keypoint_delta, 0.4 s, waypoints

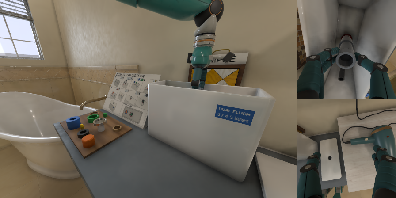R 422 -36 -26, 42 81 40, 69 0 -73, 126, tips 0 -75 146, 12 74 147, -12 74 147. L 171 85 349, 0 100 1, -54 1 -84, 32, tips 0 25 144, 12 -24 146, -12 -24 146. Base. Head 46 17. Camera 1079, 0 30 96, 100 0 0

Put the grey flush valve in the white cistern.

R500500500498500500500500501t500500500i500500500 L498504501498500526507500473t500470486i500525491m500524491 B500500500 E499500
